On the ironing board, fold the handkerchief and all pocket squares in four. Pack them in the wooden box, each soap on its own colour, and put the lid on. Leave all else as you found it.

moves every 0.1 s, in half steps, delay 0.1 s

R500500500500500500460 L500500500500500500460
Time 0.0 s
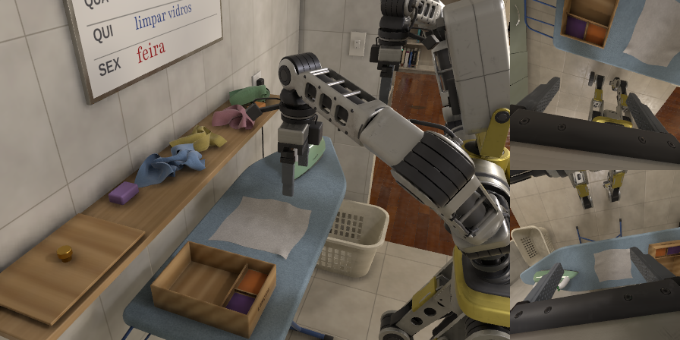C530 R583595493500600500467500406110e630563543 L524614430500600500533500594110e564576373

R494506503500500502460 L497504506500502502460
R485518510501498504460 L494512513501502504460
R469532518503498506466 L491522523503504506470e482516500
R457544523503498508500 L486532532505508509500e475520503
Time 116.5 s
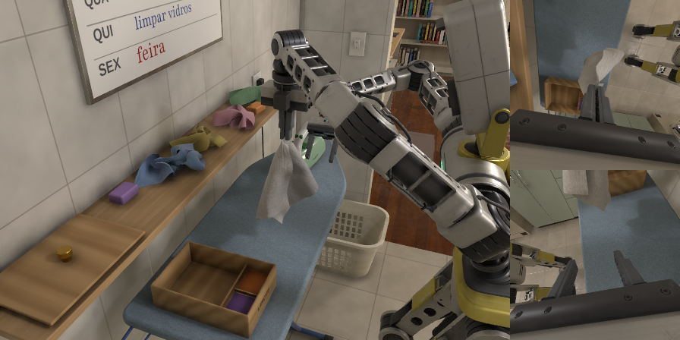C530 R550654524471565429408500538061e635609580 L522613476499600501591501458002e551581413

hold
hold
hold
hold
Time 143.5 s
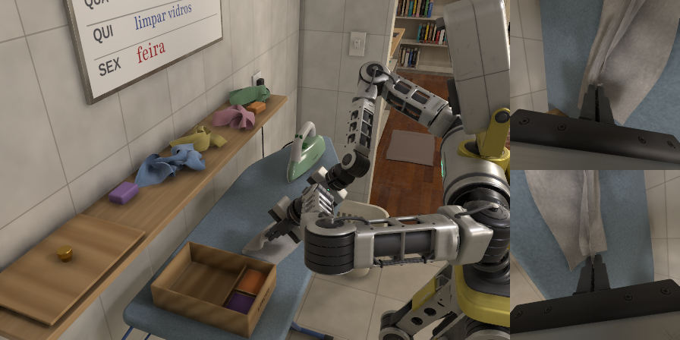C530 R538687509440577521433437539002e591604554 L512689477447578534566563458002e535625389

R508522497e490520497 L501512494501500504500e501522492
R506512497 L499506496
hold
R504502501500500500500
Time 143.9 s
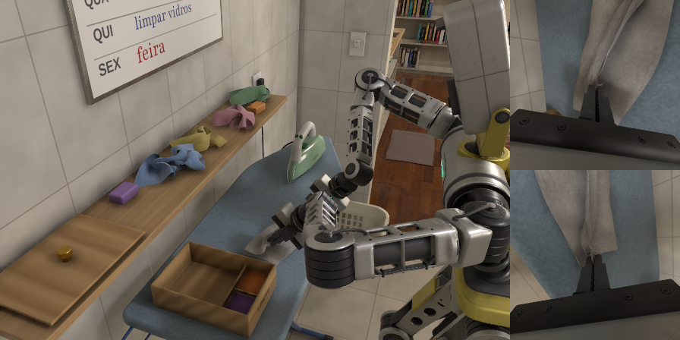C530 R539692508439576522434436539002e589608553 L513692476446576535564565458002e535629388

hold
hold
R500496502500498498500 L494496499498498498500
R493486505499496496500 L490490503497496496500e499508506
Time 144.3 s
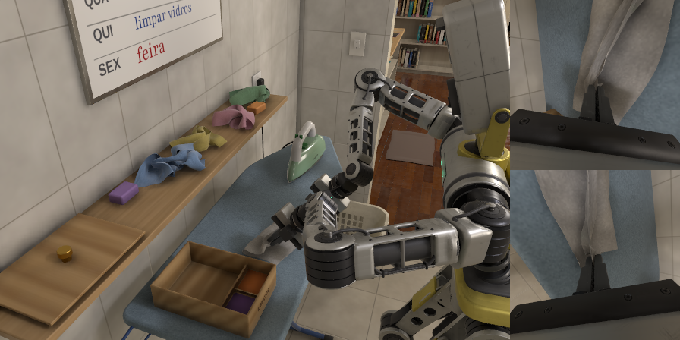C530 R540692508438576522434435539002e589608553 L513692476446576535564565458002e536629388

R489476509497494494500 L485482504495494493500e499512508
R484470512497492492500 L483480506495492491500e498514512
R480470514495490491500 L481478508495492491500e498510518
R478470515495490489500 L479480507493490489500
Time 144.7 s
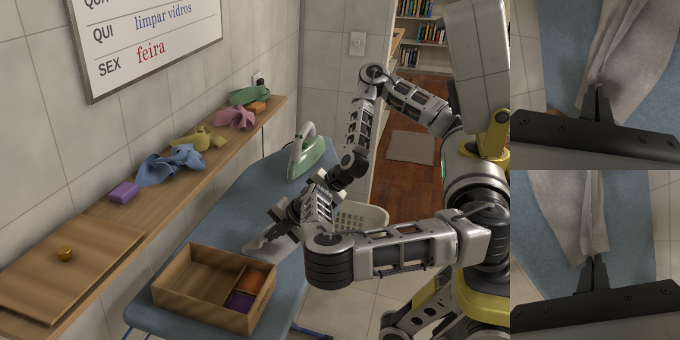C530 R537687510441578518430439537002e592604555 L511689477449580532568560458002e535631389

R476474515495490489500e524490519 L479484507493490489500
R474480517495490491500e521508523 L479488509493492489500
R473490519495492491500e515512520 L477494509493494489500
R473496521495494491500e507506509 L476496511495496489500
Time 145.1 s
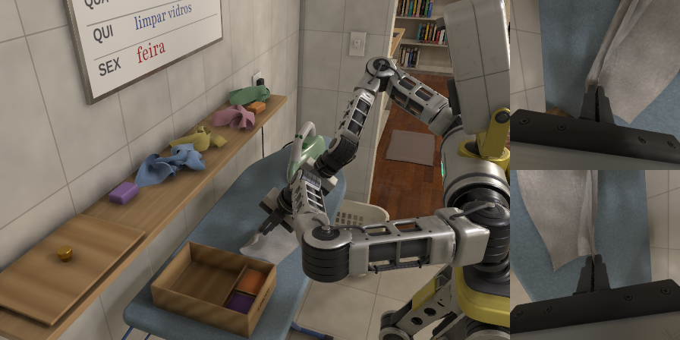C530 R531682513445583511424445534002e597601559 L507685479454585525575552460002e534630394

R471500520495496491500 L477500509495496489500
R469502522497498492500 L478502511497498490500
R467502524497500492500 L478504513497500490500
R464502526497500492500 L478504513497500490500
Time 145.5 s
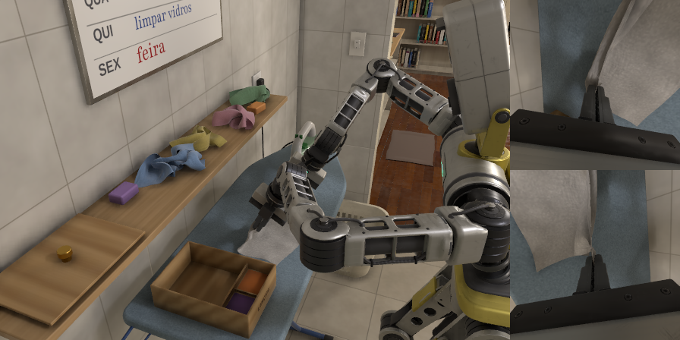C530 R525681518450586507420451533002e598603560 L503685482461589522580545460002e534629399

R462504525497500492500 L478504513497500490500
R465504524497500492500 L478504513497500490500
R465504522497500492500 L480504514497502490500
R467504524497500494500 L482504512497502490500
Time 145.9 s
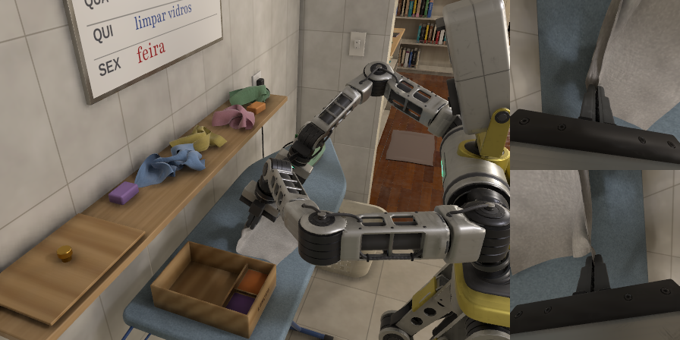C530 R517682523456589505417457535002e595605559 L498685485468592521583538458002e534630404

R467508524 L482506512499500492500
R469512522 L482508512499500496500
R469516520500502498500 L484512512499500496500
R469520520 L484516514499500496500
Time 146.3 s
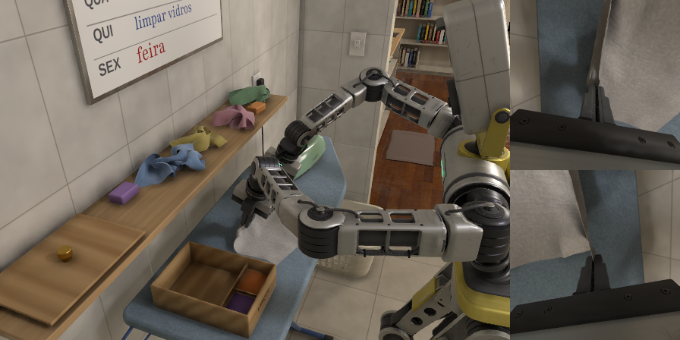C530 R510683528458591504416460535002e593609558 L494686488474594520584532457002e534631410

R469526520500500500500 L482518512499500496500
R469528518 L484520512499500496500
R473530519 L486520512501500496500
R476528517 L489518511
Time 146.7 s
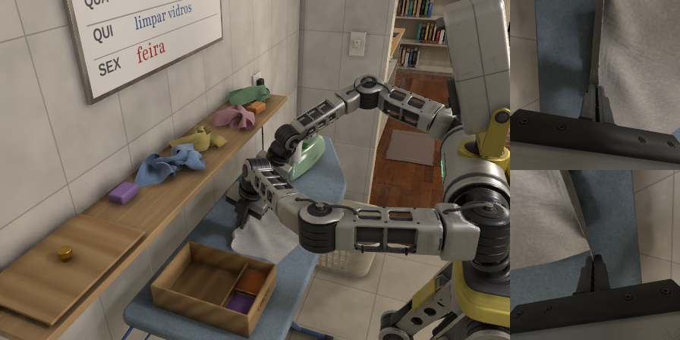C530 R503688532459591505416460536002e589614555 L491690491478596519585529457002e535633416

R482524512500500502500 L493514509500500498500
R487516508 L493510505
R493508505 L498506502
hold
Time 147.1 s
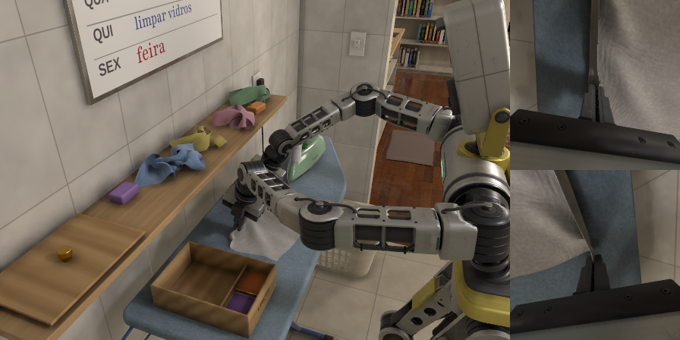C530 R499693535458591504416460536002e587619554 L489693493479596520586527457002e536635420

hold
L500500500498500500500
hold
hold
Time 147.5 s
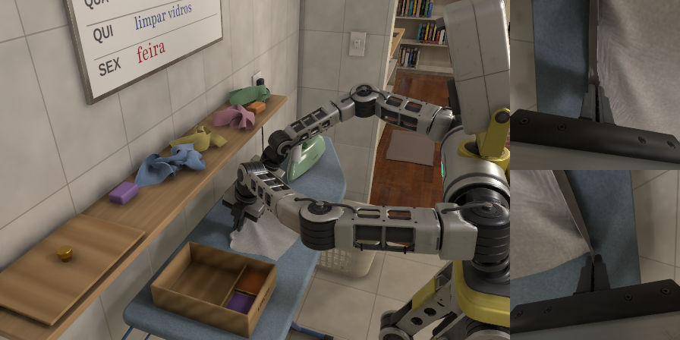C530 R499694535458591504416460536002e586619553 L489694493479596520586527457002e536635420

hold
R500500500500500500524 L500500500500500500524
hold
hold
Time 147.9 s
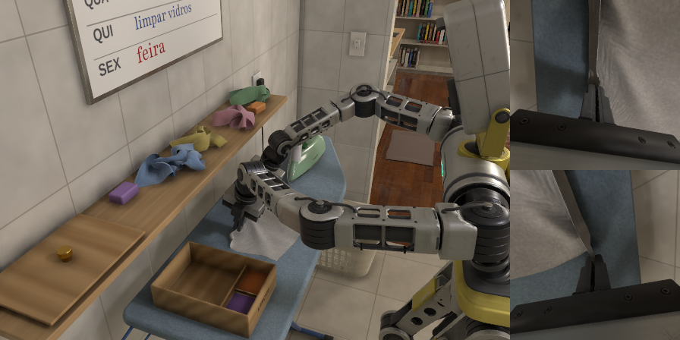C530 R499694535458591504416459536016e586619553 L489694493479596519586527457002e536635420

L500500500
R500500500 L498500500
R496500503501500504500 L492500499501500506500
R491498509503500508500 L486498500503500510500
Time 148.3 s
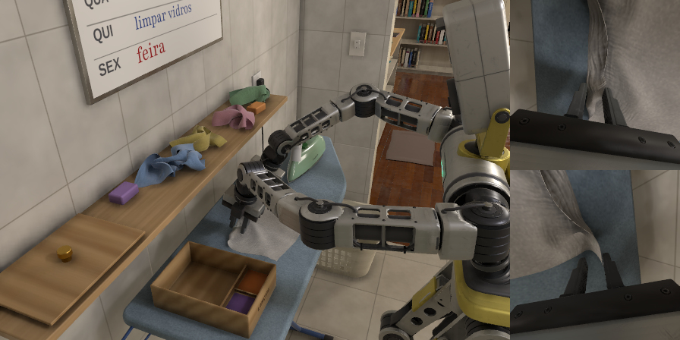C530 R499694535458591504416459536026e586619553 L489694493479596519586527457026e536635420

R484496514506498513500 L474496499504498517500
R478496517508498517500 L464496499505498523500
R469494520508500519500e497496496 L454496500505498525500
R465492522507500521500 L450494499505498525500
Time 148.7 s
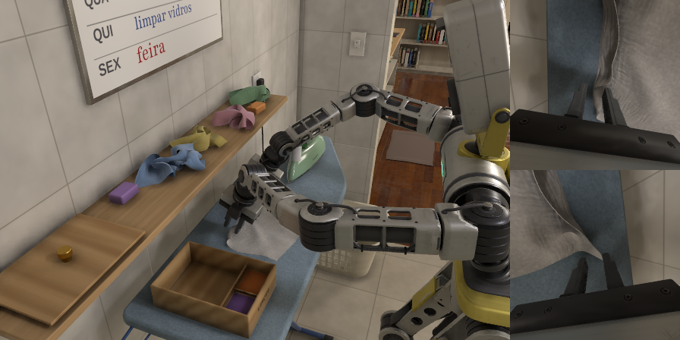C530 R496693538450586508420450533026e587619554 L484693493468592522582539458026e536635418

R472488514508500517500 L460490497503498523500
R487486506505500511500 L477486491502498516500
R502474498501500504500 L494476483499498508500
R517468494498500498500 L507468477496498501500
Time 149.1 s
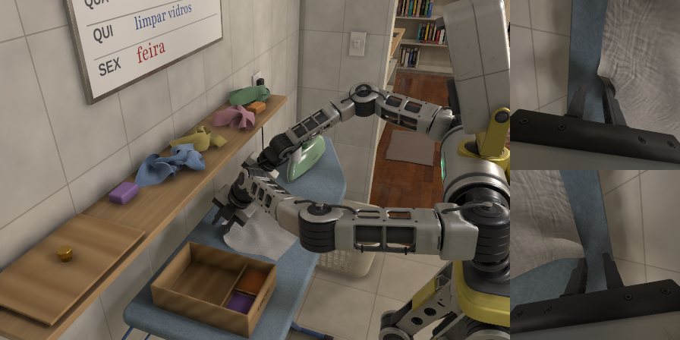C530 R490691541440579512426440530026e586618553 L475691492453585523576552461026e535634417

R528462490497500492500 L515462476495498495500
R534464488496500487500 L520464474495498491500
R534472484494500483500 L523472477493498489500
R534482484492500481500 L527482481492498485500
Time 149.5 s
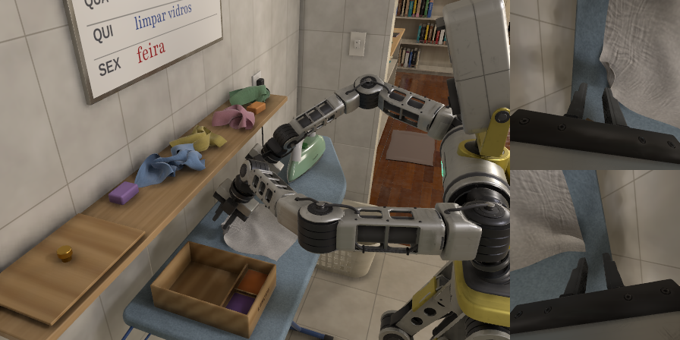C530 R495683539444582510424444532026e590613556 L478684487455587520577549460026e534630412

R534490484491500479500 L528488484492498481500
R535492482489500476500 L529490482493498479500
R537492479489500474500 L531490482491498479500
R539492477489500474500 L535492482491498477500
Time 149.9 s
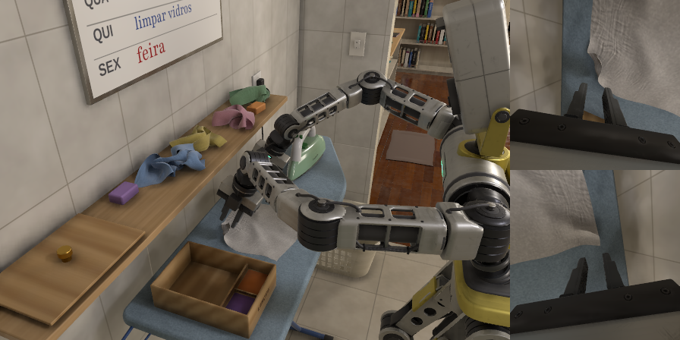C530 R503680535458590504416459535026e591611557 L484680483466593514583537459026e534627410

R542494475490500472500 L538492485491498477500
R542494473490500472500 L539494483491498477500
R542496473491500475500 L538496485493498479500
R540498475491500477500 L536498485492498481500
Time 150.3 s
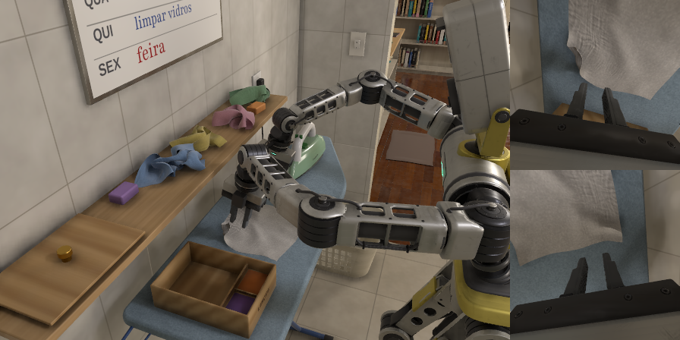C530 R512678530476597497410479538026e591610556 L492678479482598507589519458026e534626411

R531500480492500483500 L528498488494500485500
R522502487496500487500e499492494 L519500492495500489500
R511500491e501494496 L510500497
Re502500500 L504500501500500498500
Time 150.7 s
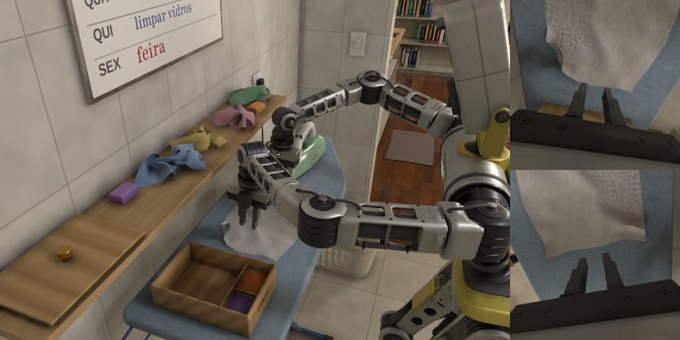C530 R519678525490599491408494538026e590609555 L498678476494600502591507458026e534626411

hold
R500502502
hold
hold
R498506498498500500530 L498506500498500500530
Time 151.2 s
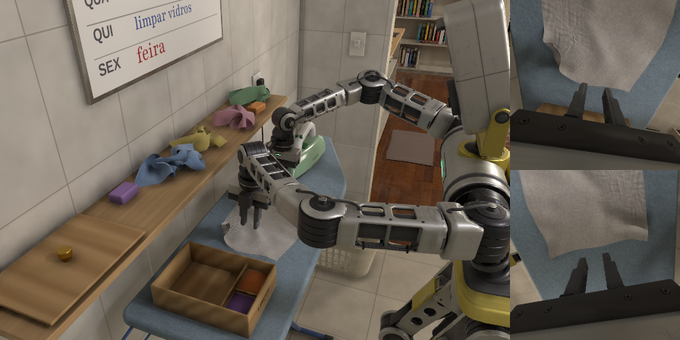C530 R519678525490599491408494538026e590609555 L499678476495600502591506458026e534626411

R497514496498502498500 L496514499498500498500
R493522491 L496522501
R491528489500502498500 L494528503500500498500
R491532489498502498500 L494534503498500498500
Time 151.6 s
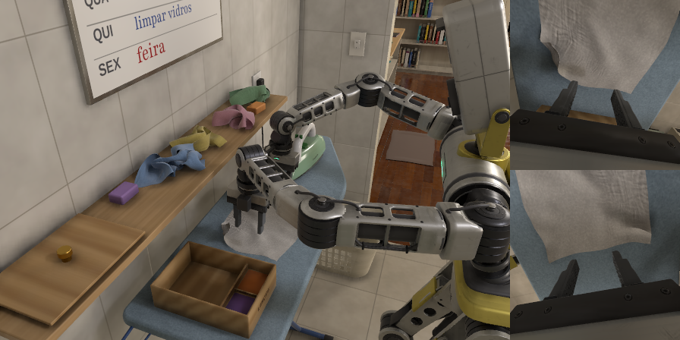C530 R518682523491599491408496539056e589611554 L498682477496600502591504458056e534627412

R491534489498504498500 L494536503498502498500
R490534487498504498500 L492536503498502498500
R490536485498504498500 L492536503501500496500
R492534487 L494534503501500496500
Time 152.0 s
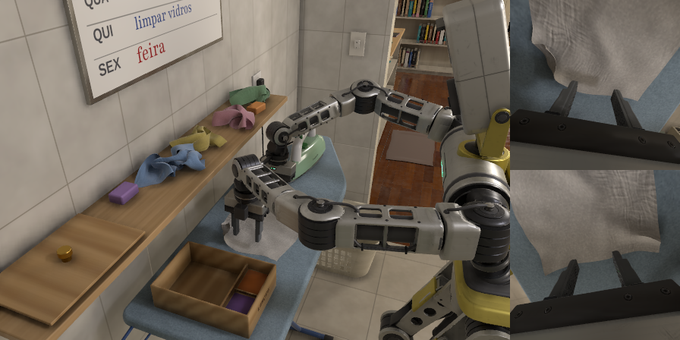C530 R516689521493599489409498542056e585616551 L496689477498600500590502457056e535631415

R491530489500502498500 L494530501498502498500
R493522491500502498500 L496522501
R497516494498502498500 L496516501
R498508498 L498508502
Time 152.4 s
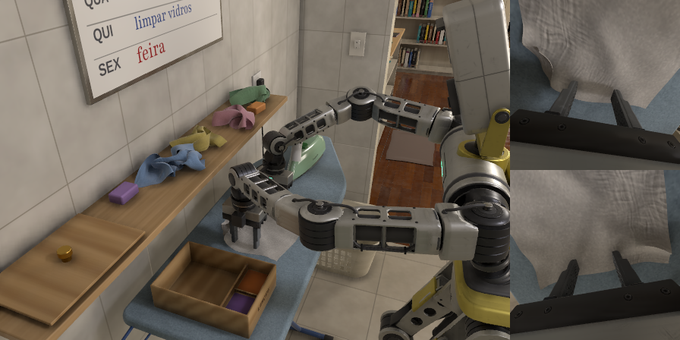C530 R514695518495599489410500543056e583620548 L495695478500600500590500457056e536634418

hold
hold
hold
R500502500 L500502500
R500504500 L500506500500500498500
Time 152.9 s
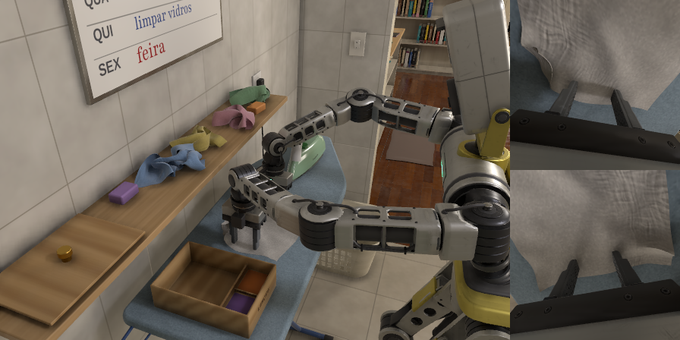C530 R514696518495599489410501544056e582621548 L495696478500600500590500457056e536634419

R500506500 L500508500
R500506500 L500508500500500500500
R500508498 L500508500
L500508500
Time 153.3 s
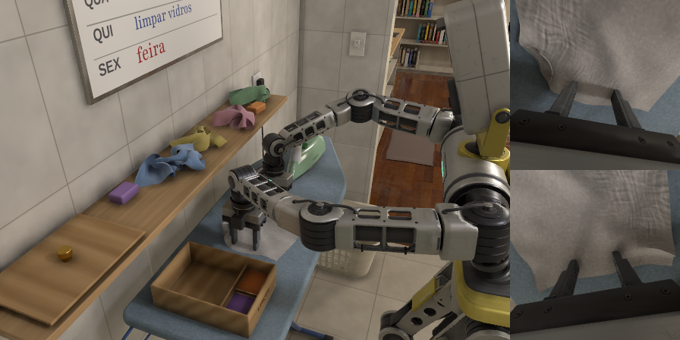C530 R514696518495599489410500544056e582621548 L495697478500600500590500457056e536635419

L500510500
R500510498
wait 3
R500510498500500500497 L500510500500500500497
hold
R500508500500500500497 L500508500
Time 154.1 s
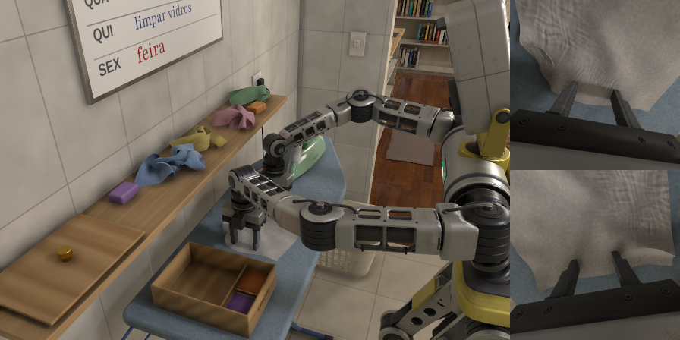C530 R514696518494599489410500544053e582621547 L495697478500600500590500457054e536635419

R498508500 L498508500500500498497
R498508500498500500497
L500510500500500500497
R500508500500500500497
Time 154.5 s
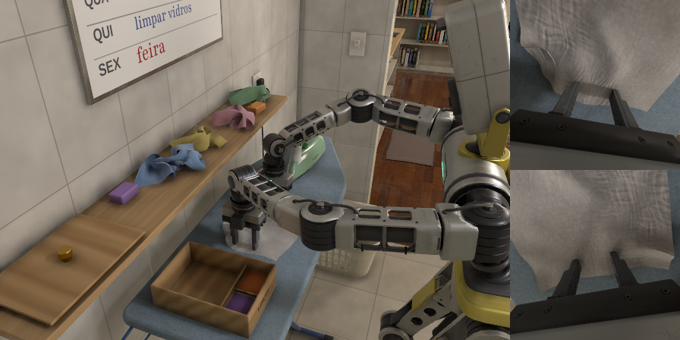C530 R514696518495599489410500544049e582621547 L495697478500600500590500457051e536635419

R500510500 L500510500500500500497
R500510500500500498497
L498510500500500500497
R500510500500500500497
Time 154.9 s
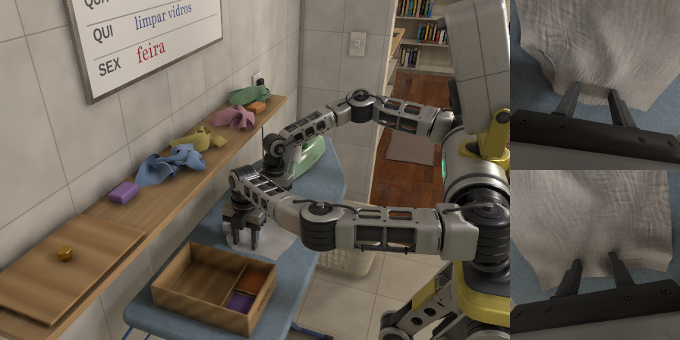C530 R514696518495599489410500544044e582621547 L495697478500600500590500457044e536635419

L498510500500500500497
R500510500500500500497
L498510500500500500497
R498510502500500500497
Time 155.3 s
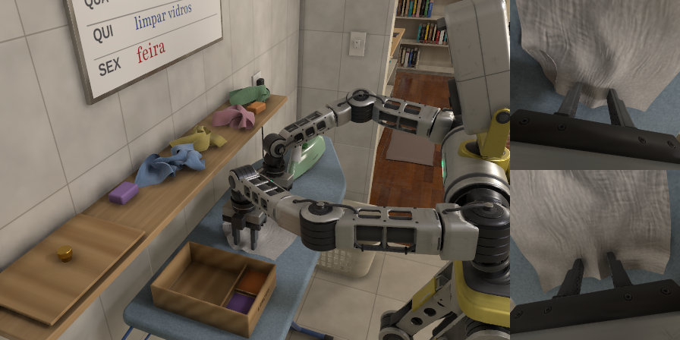C530 R514696518494599489410500544039e582621547 L495697478500600500590500457040e536635419

L498510500500500500497
R498510502500500500497
L498510500500500500497
R500510500500500500497
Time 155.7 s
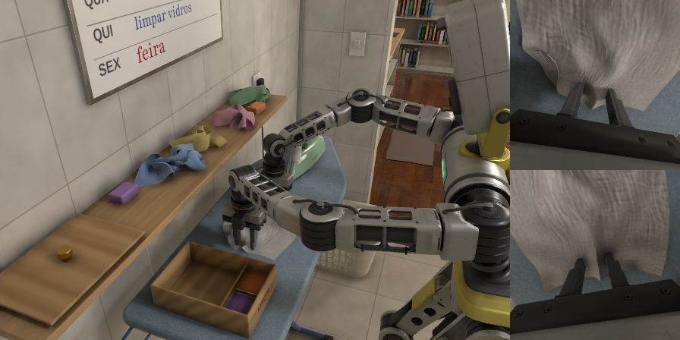C530 R514696518494599489410500544035e582621547 L495697478500600500590500457035e536635419

L498510500500500500497
R500510502500500500497
L498512500500500498497
R498510502500500498497
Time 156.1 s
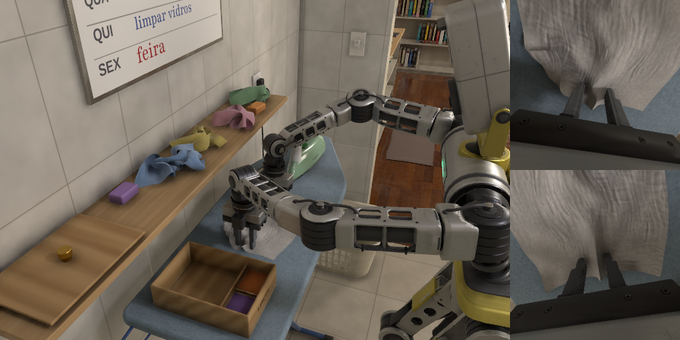C530 R514696518494599489410500544030e582621547 L495697478500600500590500457033e536635419

L498510498500500500497
R500510502500500500497
L500510498500500500497
R500510500500500500497
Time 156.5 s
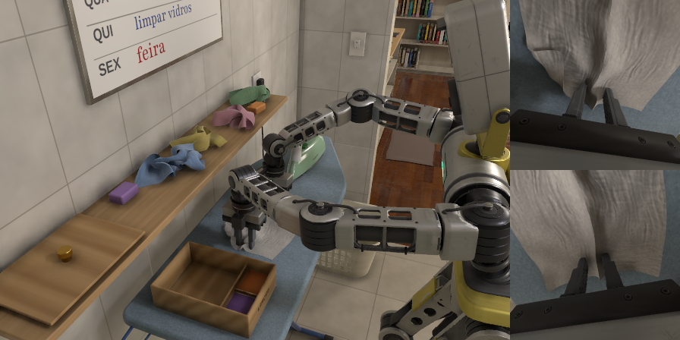C530 R514696518494599489410500543025e582621547 L495697478500600500590500457026e536635419

L498512500500500500497
R500510502500500498497
L498512500500500500497
R500510502498500500497
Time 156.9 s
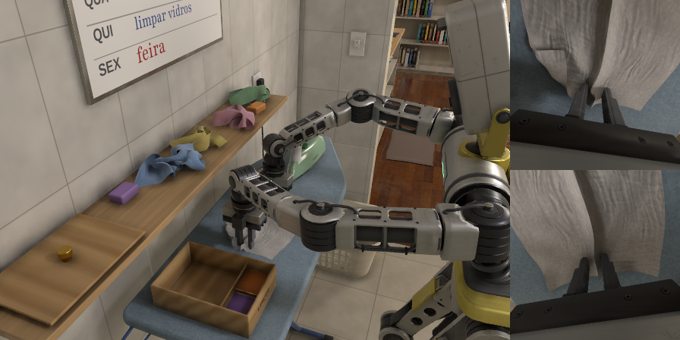C530 R514696518495599489410500543020e582621547 L495697478500600500590500457022e536635419

L498512500500500500497
R500510500500500500497
L498510500500500500497
R500510500500500498497
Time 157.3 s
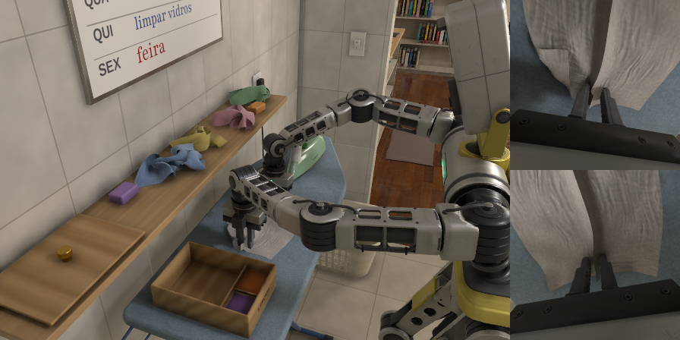C530 R514696518494599489410499544016e582621548 L495697478500600500590500457017e536635419

L496512499500500500497
R500510502500500498497
L498512500500500500497
R500510500500500500497
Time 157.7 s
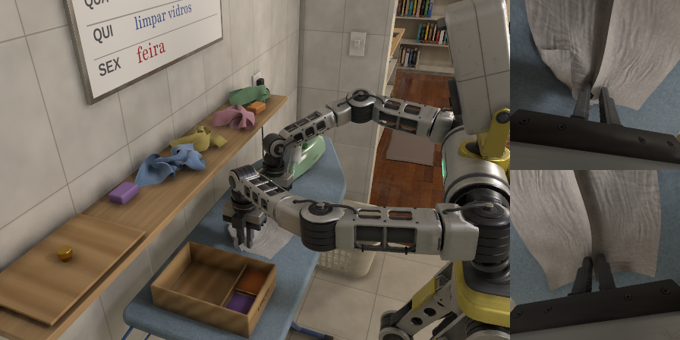C530 R514696518495599489410500544011e582621547 L495697478500600500590500456014e536635419

L498512500500500500497
R500510500500500498497
L496510499500500500497
hold
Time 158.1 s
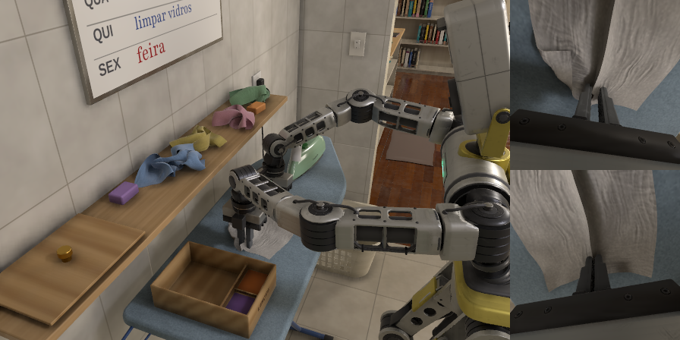C530 R514696518494599489410499544002e582621547 L495697478500600500590500457012e536635419

R502510500498500500500 L496510499500500500497
hold
L498512500500500500497
hold
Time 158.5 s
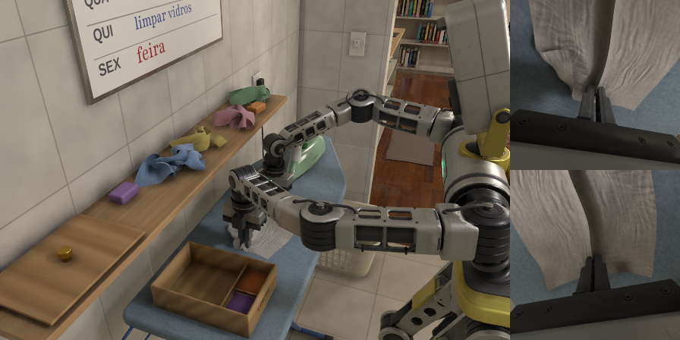C530 R514696518494599489410499544002e582621548 L495697478500600500590500457002e536635419

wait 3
L496510499500500500507
hold
L498512500
hold
hold
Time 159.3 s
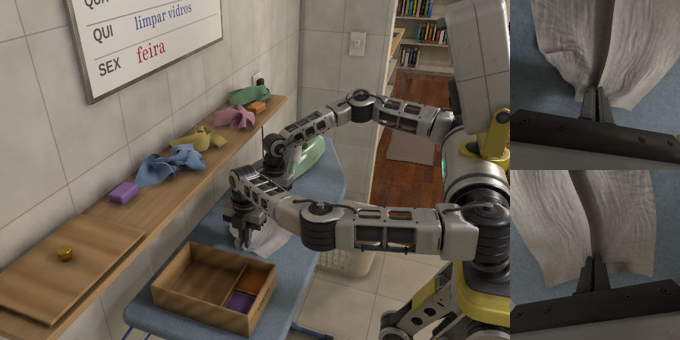C530 R514696518494599489410499544002e582621548 L495697478500600500590500457002e536635419

L498510500
hold
hold
L498512500
hold
hold
L498510500
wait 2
R502504500500500500500 L498504500
R502496500502500502500 L500496500502500502500
R502482502503500504500 L500482500503500506500
R500470502503500506500 L502468500505500511500
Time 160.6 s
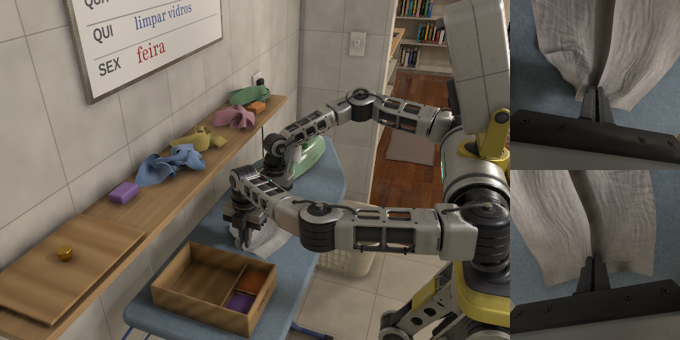C530 R514696518493599490410498543002e583621548 L495696478499600501590502457002e536635418

R499464504505500509500 L502462502505500511500
R499462504505500511500 L501462504505500511500
R499460506505500511500 L501460504505500511500
R499460506505500511500 L499460504505500511500
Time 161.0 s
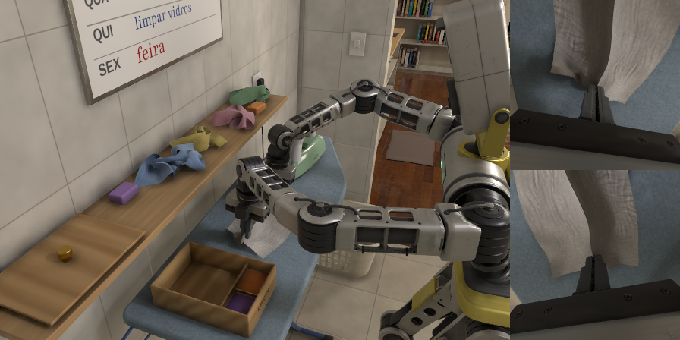C530 R514688519486599493410490543002e585615551 L496688479490599504590511457002e535631413

R497462506505500511500 L497460506505500511500
R497462508505500511500 L497462508505500511500
R497462510505500511500 L497460510505500511500
R494460511505500511500 L497460510505500511500
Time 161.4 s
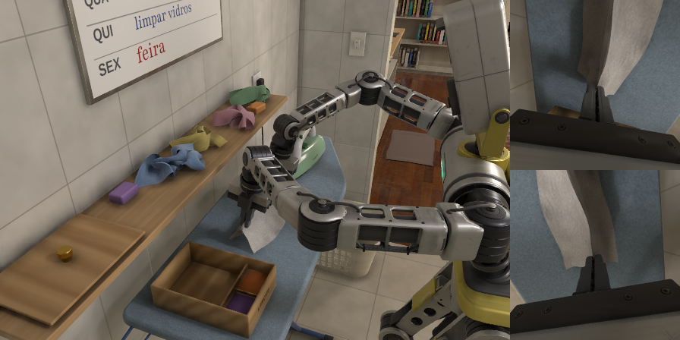C530 R514679520478597497412481543002e588609553 L495679480482598508588520457002e534627410

R494460511505500511500 L494460511505500511500
R492462511505500511500 L494462513505500511500
R492464513505500511500 L494464513505500511500
R492468513503500510500 L492468511503500510500
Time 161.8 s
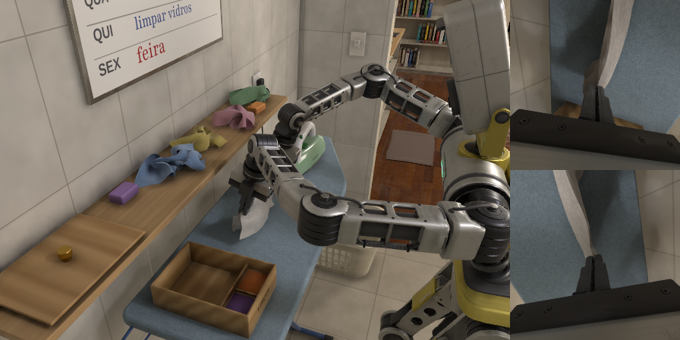C530 R512670523470595500414472542002e592605555 L494670483474596511586528458002e534623409

R495474509503500508500 L493476509503500508500
R497482508 L495482507
R497490504502500502500 L497490504502500502500
hold
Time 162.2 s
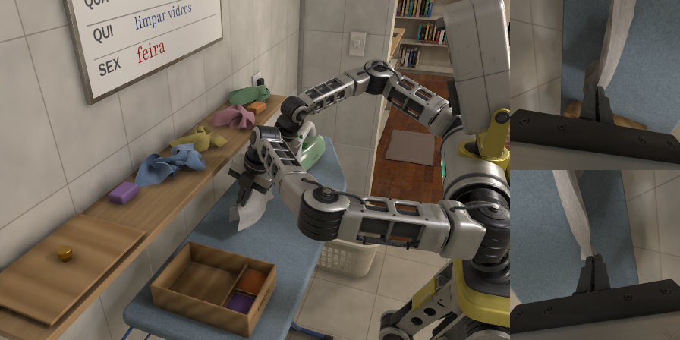C530 R511665525465594502415467541002e594602556 L493665484469594513585533459002e534620410

hold
hold
hold
hold
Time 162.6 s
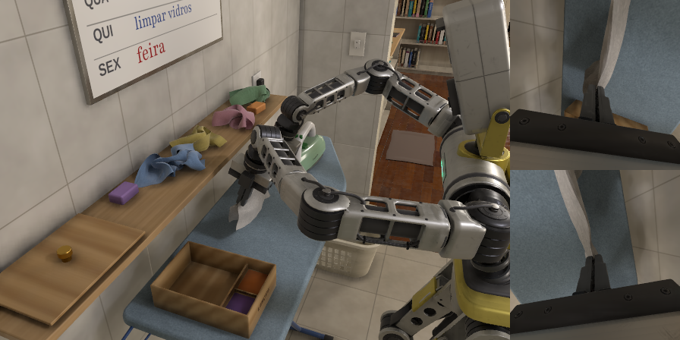C530 R511665525464593502415467541002e594602556 L493665484469594514585534459002e534620410

hold
hold
hold
hold
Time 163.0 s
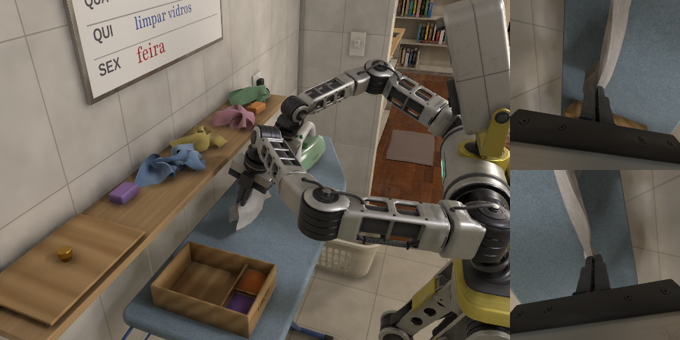C530 R511665525465593502415467541002e594602556 L493665484469594514585534459002e534620410

hold
hold
hold
hold
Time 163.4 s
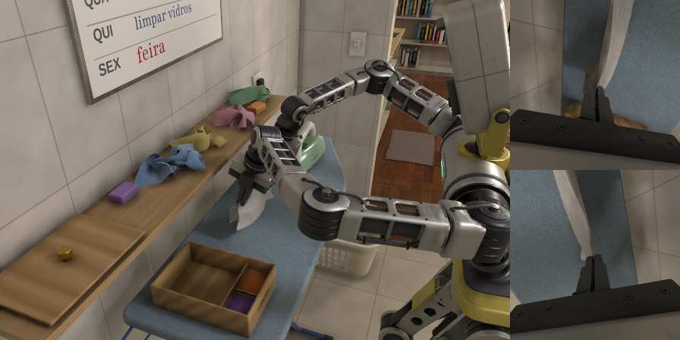C530 R511665525465593502415467541002e594602556 L493665484469594514585534459002e534620410

hold
hold
hold
hold
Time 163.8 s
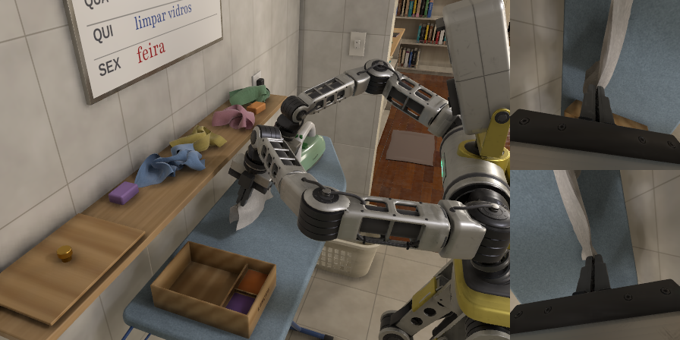C530 R511665525465593502415467541002e594602556 L493665484469594514585534459002e534620410

hold
hold
hold
hold
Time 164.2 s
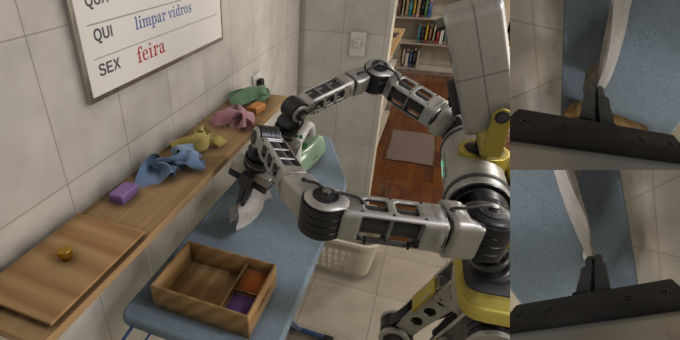C530 R511665525465593502415467541002e594602556 L493665484469594514585534459002e534620410

R504502499500500502500e506492501 L506502499500500502500
R510504497501500504500 L510504497501500504500
R517504494503500508500 L517504492503500508500
R521506493503500510500 L523506491503500508500
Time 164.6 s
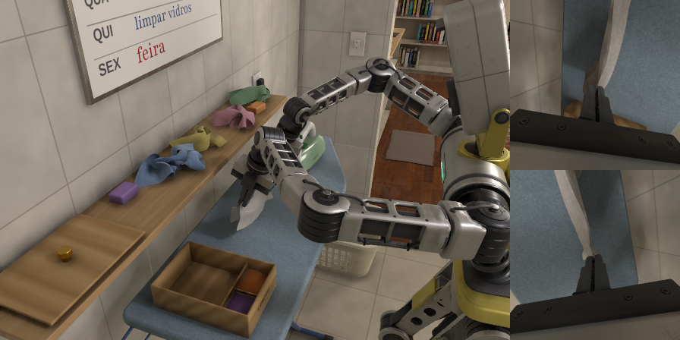C530 R513666524462593503416465541002e595601556 L494666484467593514584536459002e534620408

R526510489503500510500 L527510491503500508500
R528510490503500508500 L528512490503500508500
R530512488503500506500 L528512488503500506500
R530512488503500506500 L530512488503500506500
